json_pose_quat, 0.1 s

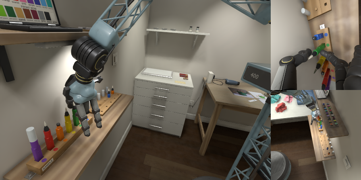R 878 -47 116, 38 -26 -89, -73 50 -46, 27, tips 0 -26 175, 30 122 159, 0 24 178, -30 123 158. Base. Camera 643 451 443, -3 -91 -41, -100 0 7
{"arm": {"position": [0.878, -0.047, 0.116], "rotation": [0.108, -0.454, 0.860, -0.209], "gripper": 0.027, "thumb": [0.000, -0.026, 0.175], "index": [0.030, 0.122, 0.159], "middle": [0.000, 0.024, 0.178], "ring": [-0.030, 0.123, 0.158]}, "base": [0.000, 0.000, 0.000]}

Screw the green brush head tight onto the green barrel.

{"arm": {"position": [0.877, -0.048, 0.116], "rotation": [0.121, -0.511, 0.826, -0.203], "gripper": 0.028, "thumb": [0.000, -0.027, 0.175], "index": [0.030, 0.124, 0.157], "ring": [-0.030, 0.124, 0.158]}}
